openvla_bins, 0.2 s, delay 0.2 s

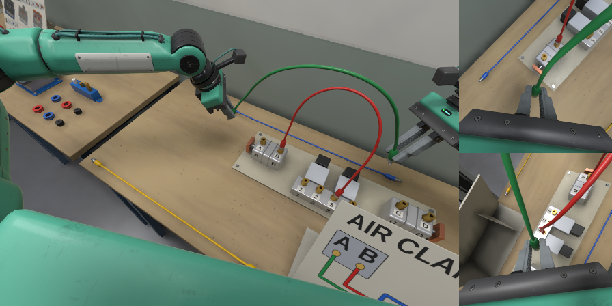R 360 0 460, -50 63 59, -11 -72 68, 15. L 2 -118 611, 42 43 80, 3 87 -49, 15. Base. Camera 623, 0 -60 -80

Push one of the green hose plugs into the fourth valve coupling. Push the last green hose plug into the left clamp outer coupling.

129 148 152 130 106 133 1 152 140 135 125 140 109 1 128 128 128
